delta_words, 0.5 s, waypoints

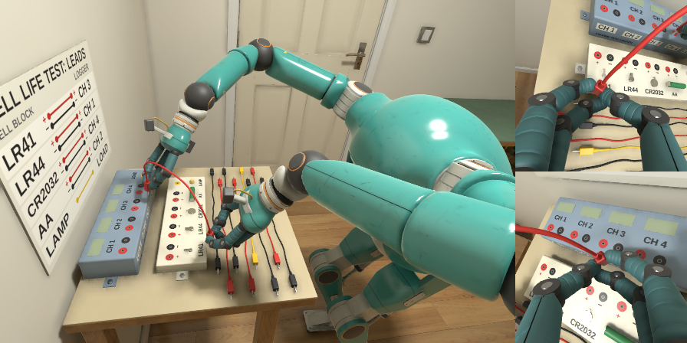R -217 416 553, -41 75 -52, -56 25 79, 0, tips 0 -9 145, 12 12 147, -12 -2 142. L -47 419 404, -64 75 12, -16 -29 95, 0, tips 0 7 143, 12 -14 147, -12 1 144. Base. Camera 526, 5 55 83, 100 -8 0

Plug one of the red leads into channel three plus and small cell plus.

R left 25 down 12 near 29 tipright 2t500510495i500482492m500498500 L right 0t500489494i500513495m500506496 B500500500
